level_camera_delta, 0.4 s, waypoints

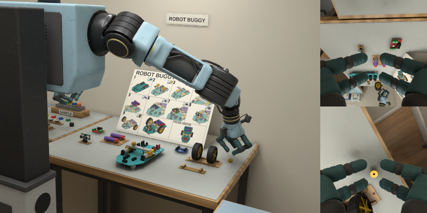R 299 500 1263, 20 97 13, 55 0 -84, 18, tips 19 -17 109, 19 17 109, -19 17 109, -19 -17 109. L -358 400 1494, 36 91 -20, 48 0 88, 16, tips 19 16 109, 19 -16 109, -19 -16 109, -19 16 109. Base. Camera 534, 1 25 97, 100 -4 0

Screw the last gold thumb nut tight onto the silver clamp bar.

R502525501500500500499t500500500i500500500m500501500r500501500 L496502504500496500501t500501500i500500500m500499500r500501500 B500500500
